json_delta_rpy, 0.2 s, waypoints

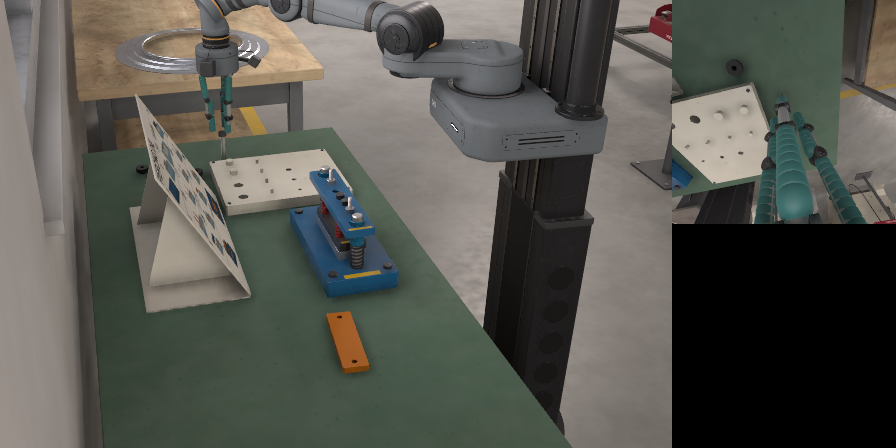R 567 -414 94, 0 1 -100, 57 -82 -1, 30. Base. Camera 685 1518 879, -18 -86 -48, -98 20 1

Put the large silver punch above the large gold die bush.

{"arm": {"position": {"x": 0.5, "y": 0.2, "z": -13.2}, "rotation": {"roll": -0.3, "pitch": -0.1, "yaw": 0.0}}}
